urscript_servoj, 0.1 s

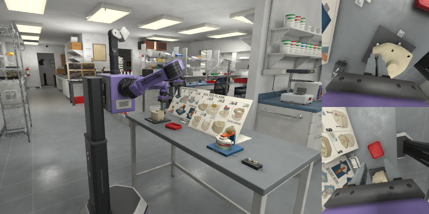R joints 134 56 64 115 80 112 107, 431 -220 262, 0 0 -100, -100 -1 0, 50. L joints 82 25 95 94 -60 -112 -146, 491 40 96, 0 0 -100, -95 -32 0, 8. Torso joints 776. Base. Camera -401 -1299 471, 53 82 -22, 84 -54 1
servoj([2.3389, 0.9823, 1.1193, 2.0036, 1.3901, 1.9496, 1.8616]) # right
rq_move(119) # right
servoj([1.4342, 0.4356, 1.6546, 1.6449, -1.0523, -1.9608, -2.5439]) # left
rq_move(233) # left
set_torso([0.776])
set_base([0.000, 0.000, 0.0000])

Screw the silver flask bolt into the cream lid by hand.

servoj([1.5001, 0.4396, 1.5758, 1.6485, -1.0352, -1.8836, -2.0576]) # left
rq_move(211) # left
